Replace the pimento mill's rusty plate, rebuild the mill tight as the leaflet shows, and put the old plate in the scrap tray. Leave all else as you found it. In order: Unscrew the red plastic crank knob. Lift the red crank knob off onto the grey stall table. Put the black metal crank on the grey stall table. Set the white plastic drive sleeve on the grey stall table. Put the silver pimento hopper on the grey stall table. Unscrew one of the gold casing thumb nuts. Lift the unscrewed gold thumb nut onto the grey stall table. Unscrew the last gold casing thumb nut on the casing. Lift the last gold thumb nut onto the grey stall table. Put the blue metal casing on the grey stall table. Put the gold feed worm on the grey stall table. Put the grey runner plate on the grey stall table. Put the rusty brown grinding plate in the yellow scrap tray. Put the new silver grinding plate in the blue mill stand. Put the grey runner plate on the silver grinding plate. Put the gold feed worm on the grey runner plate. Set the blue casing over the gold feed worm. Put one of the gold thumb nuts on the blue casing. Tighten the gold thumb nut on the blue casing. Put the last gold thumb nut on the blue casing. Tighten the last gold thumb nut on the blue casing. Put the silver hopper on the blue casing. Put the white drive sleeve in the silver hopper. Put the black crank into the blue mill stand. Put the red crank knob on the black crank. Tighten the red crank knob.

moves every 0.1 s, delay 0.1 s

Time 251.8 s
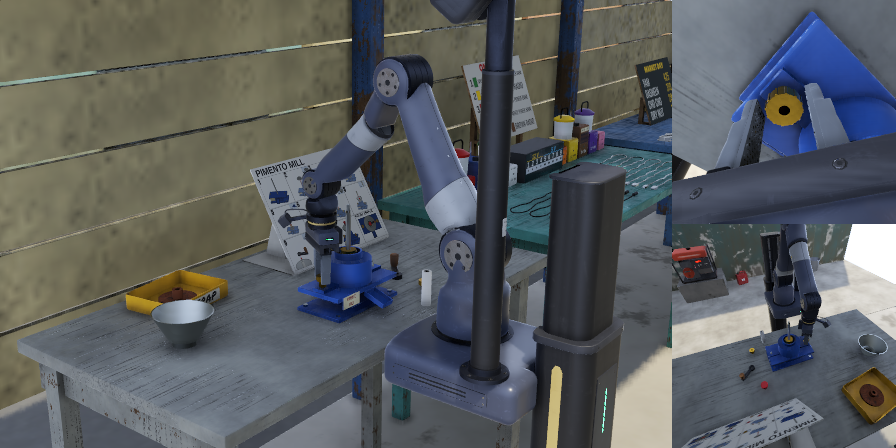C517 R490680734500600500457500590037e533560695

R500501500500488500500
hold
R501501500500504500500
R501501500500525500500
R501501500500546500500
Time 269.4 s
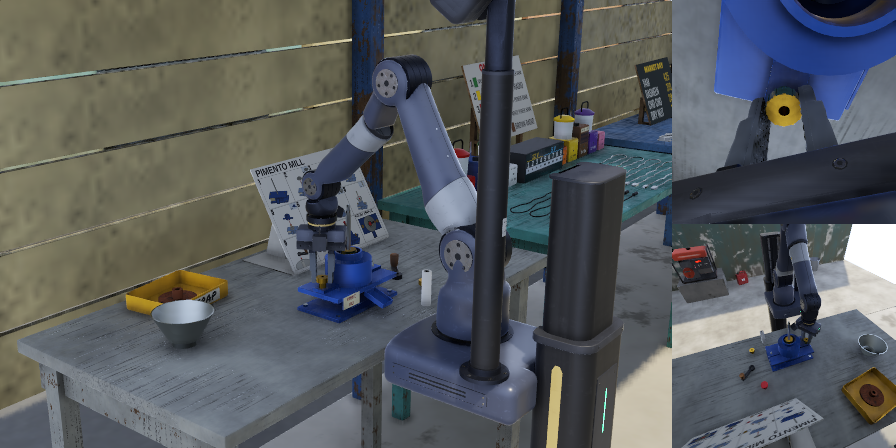C517 R490681734500600500597500477027e533560696

R500501499501559500500
R500501499501558500500
R500501499501559500500
R500501499501559500500
R500501499501558500500
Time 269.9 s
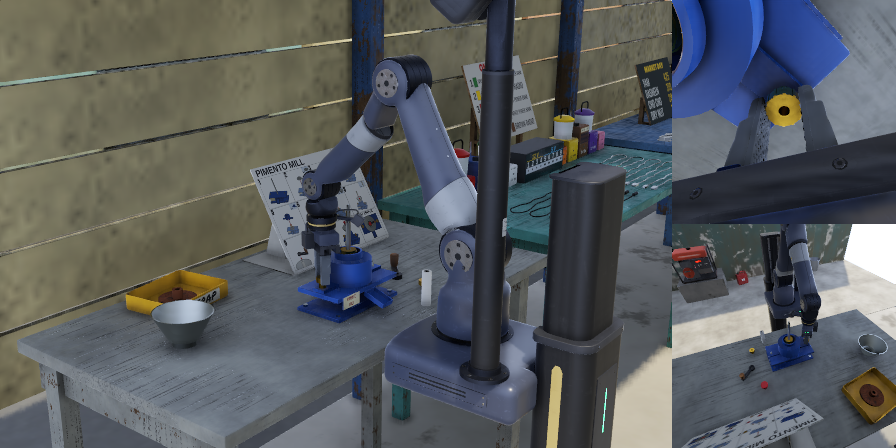C517 R491681734500600500523500403027e532560696

R500501499501558500500
R500501499501545500500
R500501499501523500500
hold
hold
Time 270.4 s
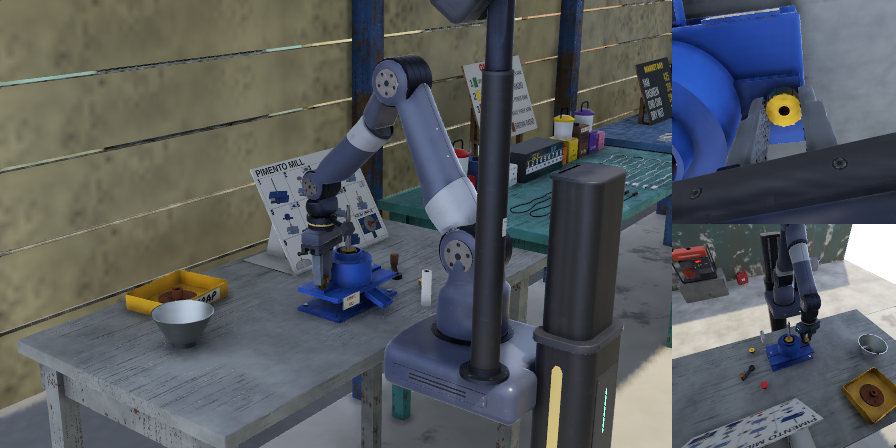C517 R490681734500600499451499413027e533560696

R500501500501500500510
hold
hold
hold
R500500500500495500500
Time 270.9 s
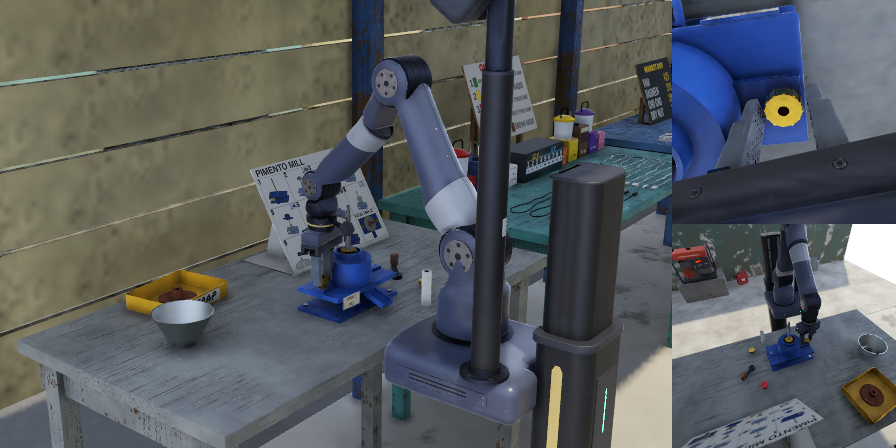C517 R490681734500600500451500413037e532560696

R500500500500475500500
R500501500500454500500
R501501500500444499500
R501501500500443499500
R500500500499442500500
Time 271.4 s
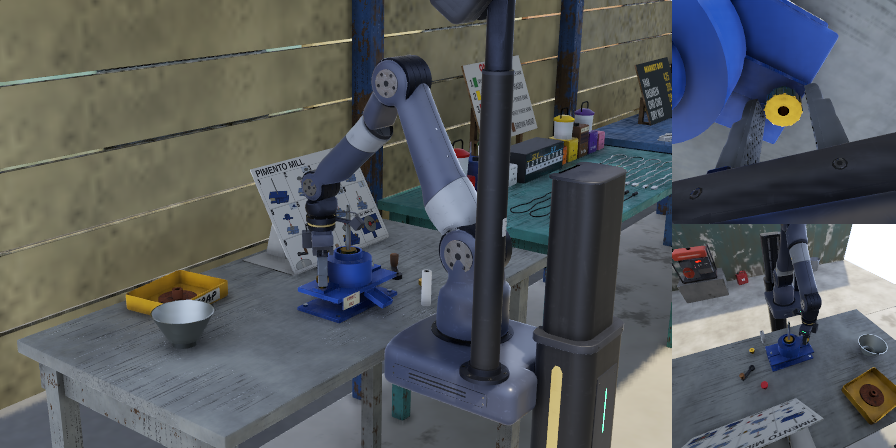C517 R490681734500600500518500402037e532560696

R500500500499442500500
R500501500500442500500
R500501500500443500500
R501500500500442500500
R501500500500441500500
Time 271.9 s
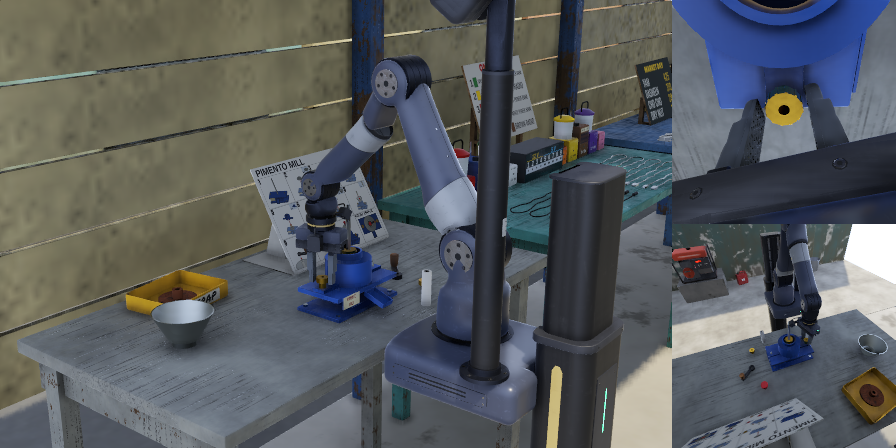C517 R490681734500600500596500471037e532560696

R500501500500442500500
R500501500500441499500
R501501499500442499500
R501501499499442500500
R500500500499442500500
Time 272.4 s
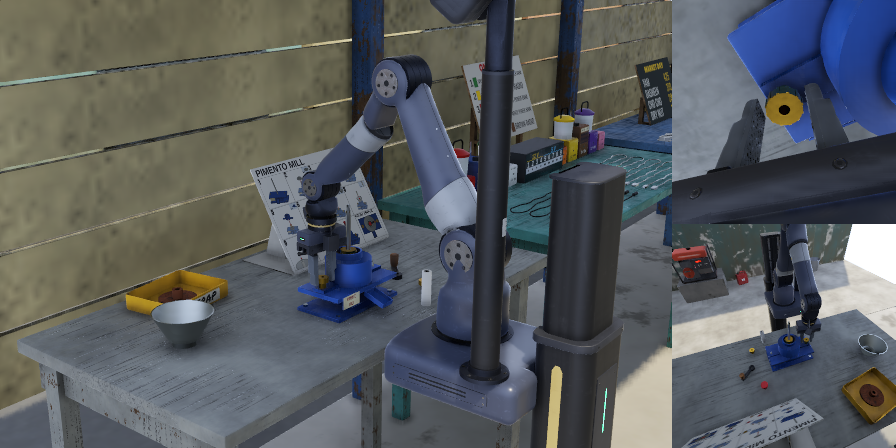C517 R490681734500600500569500572037e532560696

R500500500500442500500
R500501500500442500500
R501501500500441499500
R501501500500442499500
R500500500500446500463
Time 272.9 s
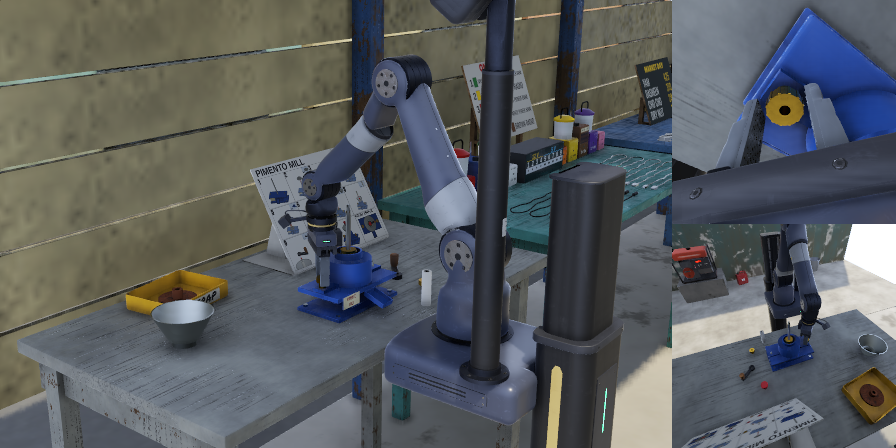C517 R491681734500600500468500595037e532560696

R500500500500465500500
hold
hold
hold
R501501500500500500500
hold
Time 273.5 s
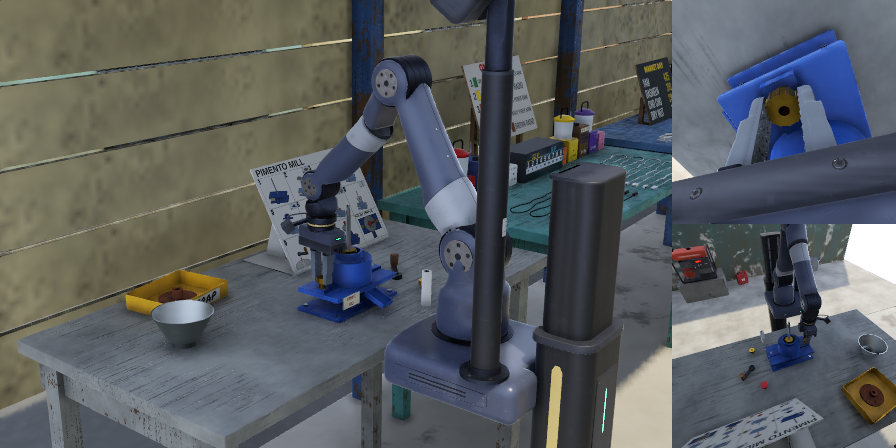C517 R490681734500600500432500573026e532560696

hold
R501501500500524500500
R501501500500548500500
R501501500500557501500
R501501499500558501500
R501501499501557500500
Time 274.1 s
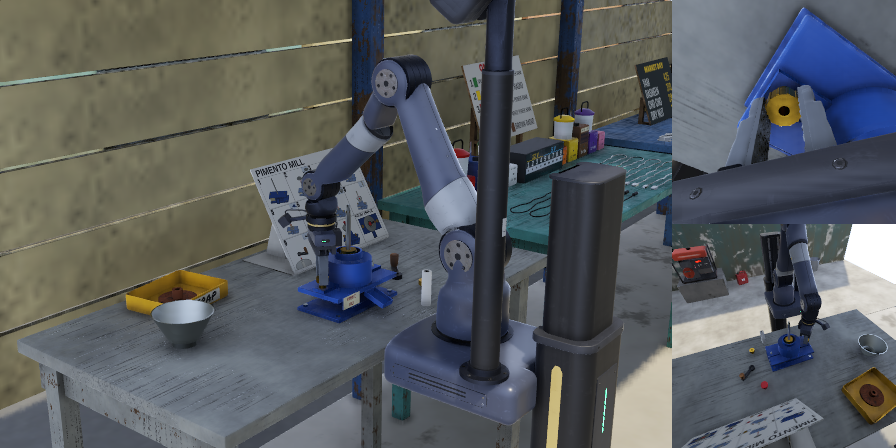C517 R490681734500600500492500600026e532560696

R501501499501557500500
R501501499501557500500
R501501499501558500500
R501501499501558500500
R501501499501557500500
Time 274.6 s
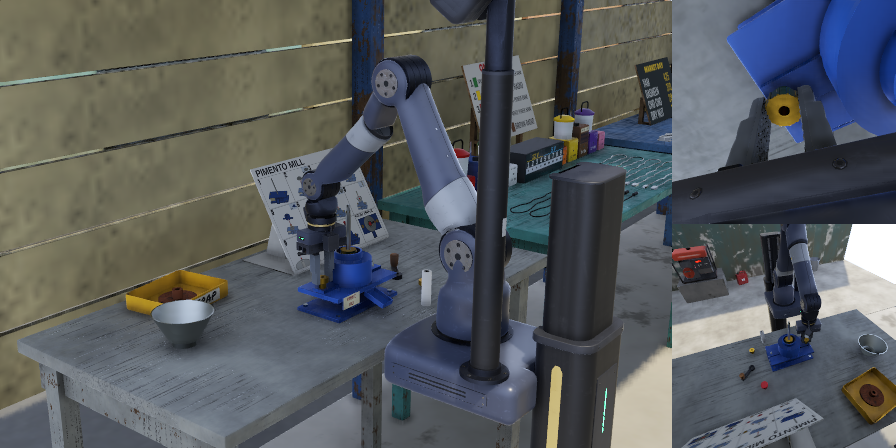C517 R490681734500600500584500554026e532560696

R501501499501557500500
R501501499501557500500
R500501499500558500500
R500501499500558500500
R500501499500557500500
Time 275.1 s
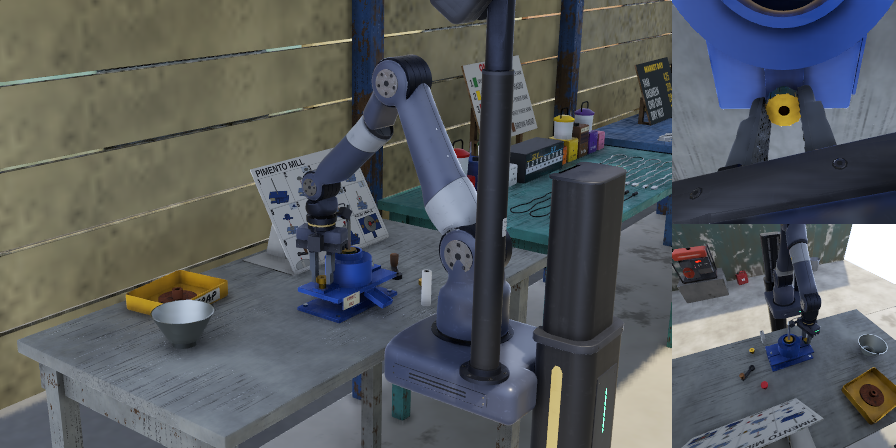C517 R490681734500600500588500452025e532560696

R500501499500558500500
R500501499500558500500
R500501499500553500500
R500501499500534500500
hold
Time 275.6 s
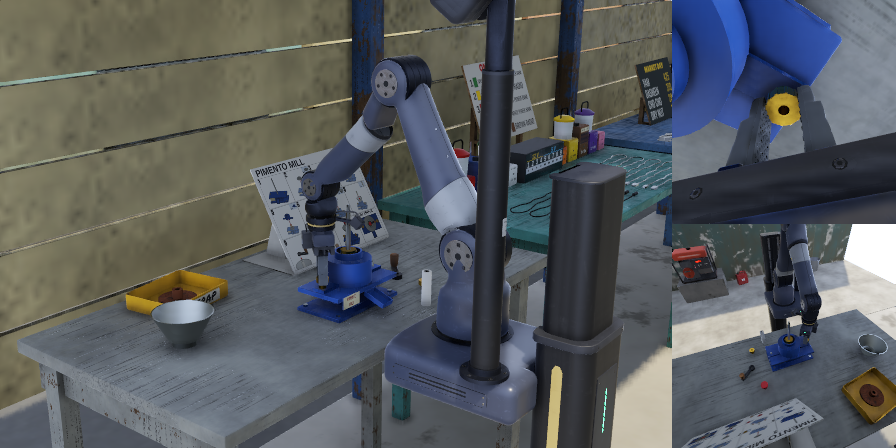C517 R490681734500600500508500400025e532560696

hold
hold
R501501499500503500515
hold
hold
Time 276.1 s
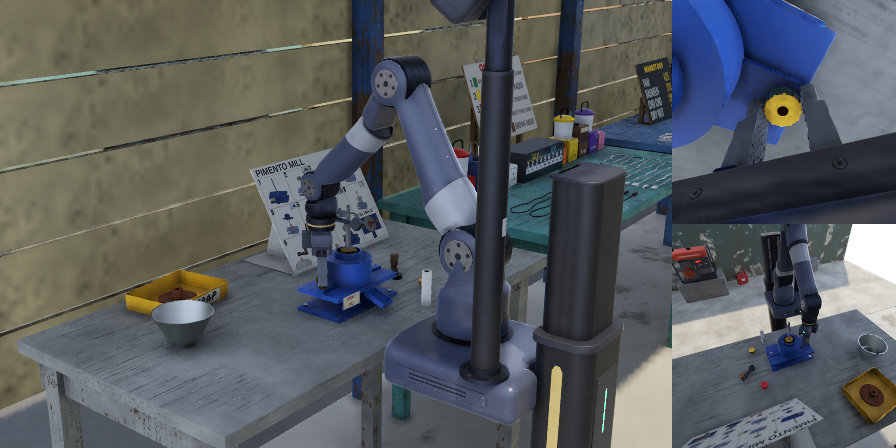C517 R491681734501600500503500400035e532560696

hold
hold
hold
R500493500
R500485500
R500474500
